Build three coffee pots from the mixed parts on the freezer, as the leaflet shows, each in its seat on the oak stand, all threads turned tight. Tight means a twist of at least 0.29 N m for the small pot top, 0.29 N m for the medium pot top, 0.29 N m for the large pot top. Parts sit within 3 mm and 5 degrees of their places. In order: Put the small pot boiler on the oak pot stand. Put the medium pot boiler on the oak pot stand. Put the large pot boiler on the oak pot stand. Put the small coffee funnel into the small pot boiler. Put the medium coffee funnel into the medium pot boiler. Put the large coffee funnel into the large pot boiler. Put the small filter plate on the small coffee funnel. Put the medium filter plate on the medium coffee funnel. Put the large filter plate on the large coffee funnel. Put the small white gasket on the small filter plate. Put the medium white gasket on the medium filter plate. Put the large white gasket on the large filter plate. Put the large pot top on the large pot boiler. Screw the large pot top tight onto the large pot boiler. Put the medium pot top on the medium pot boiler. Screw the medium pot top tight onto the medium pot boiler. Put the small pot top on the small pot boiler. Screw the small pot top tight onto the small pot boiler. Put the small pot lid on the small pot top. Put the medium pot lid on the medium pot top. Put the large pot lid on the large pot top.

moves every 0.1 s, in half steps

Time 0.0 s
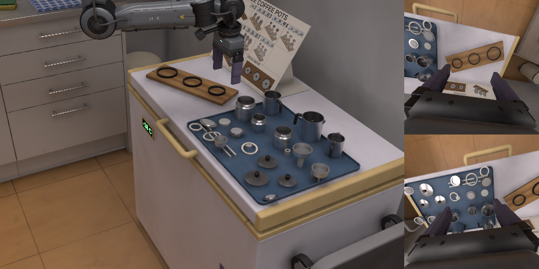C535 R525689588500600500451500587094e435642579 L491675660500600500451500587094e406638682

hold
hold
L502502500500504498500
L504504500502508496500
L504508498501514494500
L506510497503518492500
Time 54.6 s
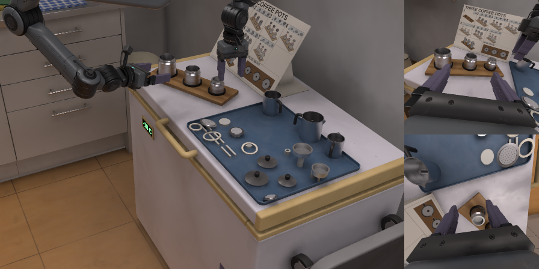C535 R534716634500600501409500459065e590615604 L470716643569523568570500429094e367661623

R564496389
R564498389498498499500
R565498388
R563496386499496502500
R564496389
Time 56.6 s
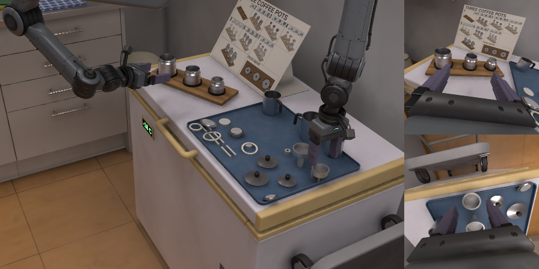C535 R592724532500600500413500451065e596578537 L470716643569522569570500429094e367661623

hold
hold
R500500500
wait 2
R500514500
R502528501e511530525
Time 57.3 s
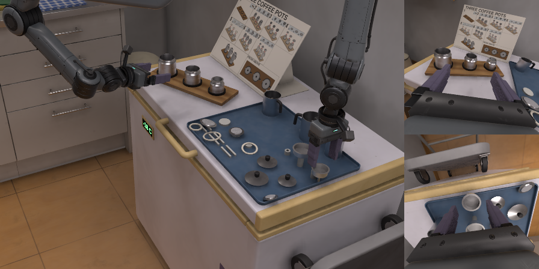C535 R592725532500600500413500451065e597580538 L470716643569522569570500429094e367661623

R502530501e511534527
R500524500e507528519
R501518498501500498500e507522514
R501512498e504516511
R500506500
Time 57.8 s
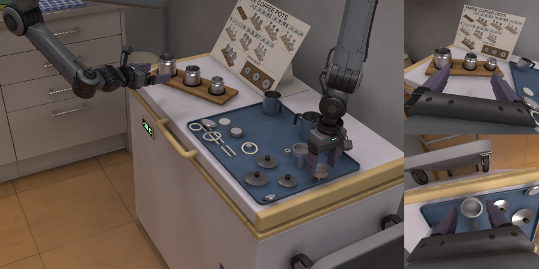C535 R592732532500600500413500451065e599587544 L470716643569523569570500429094e367661623

hold
hold
R498500499500500500477
hold
R500500500
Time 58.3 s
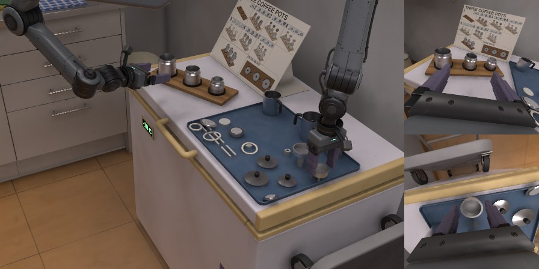C535 R592732532500600500413501451061e599588544 L470716643569522569570500429094e367661623

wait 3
R500500500500500500492
hold
hold
R500474500
R500446500e493442484
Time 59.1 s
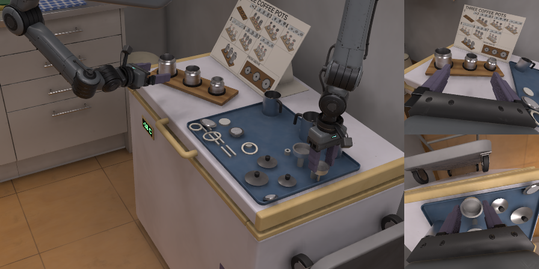C535 R592728532501600500413501451050e599585543 L470716643569522569570500429094e367661623

R500420500
R494406508
R479412535
R459432562
R440464588
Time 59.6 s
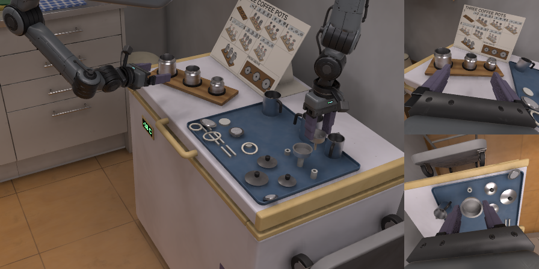C535 R587707539501600500413501451050e593562537 L470716643569522569570500429094e367661622

R430490603
R426500608
R427500606
R429498607499500502500
R429498607
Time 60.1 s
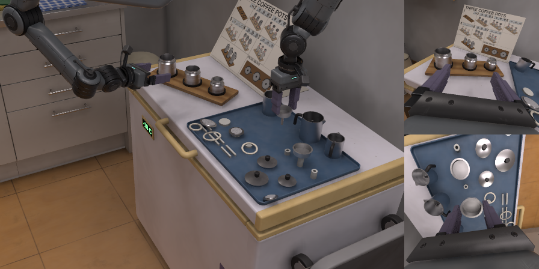C535 R568706568500600500413500451050e597570541 L470716643569522569570500429094e367661622

R429500607
R429500605
R429498605
R430498606
R427500606e493620621
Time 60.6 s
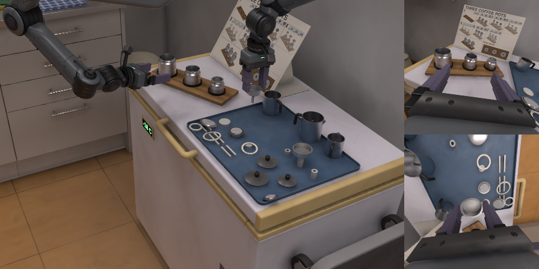C535 R546705601499600500413500451050e602599559 L470716643569522569570500429094e367661622

R427500606e480604637
R430498606e466580644
R429500605e459546653
R429500605e452510658
R429498605500500500500e443482653
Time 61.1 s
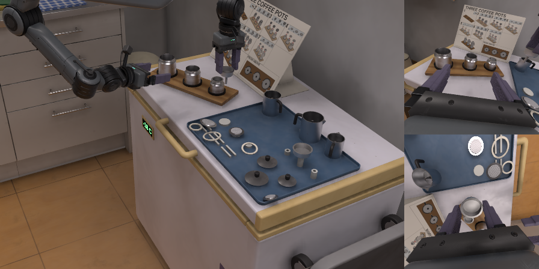C535 R525705631500600500413500451050e592617600 L470716643569522569570500429094e367661623

R429498605e435462644
R429498605e425454630
R429498605e418454614
R429500605e415470593
R434508598e416494570
